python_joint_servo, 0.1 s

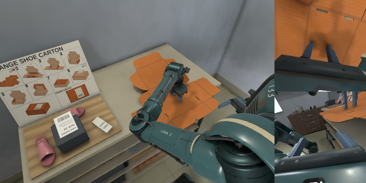R joints -26 30 1 96 120 -79 69, 252 -177 -27, 14 99 -5, 99 -14 0, 100. L joints 56 15 -69 86 62 -87 152, 458 -5 16, 0 -20 -98, -100 1 0, 40. Torso joints 361. Base. Camera 49 449 696, 60 -32 -73, -51 -86 -4
right.servo_j([-0.459, 0.520, 0.014, 1.669, 2.094, -1.383, 1.210])
right.gripper.move(0.100)
left.servo_j([0.975, 0.269, -1.197, 1.507, 1.076, -1.521, 2.658])
left.gripper.move(0.040)
torso.move(0.361)
base.move(0.000, 0.000, 0.000)

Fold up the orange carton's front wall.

right.servo_j([-0.438, 0.475, -0.051, 1.719, 2.030, -1.306, 1.251])
left.servo_j([0.963, 0.267, -1.206, 1.494, 1.065, -1.503, 2.651])
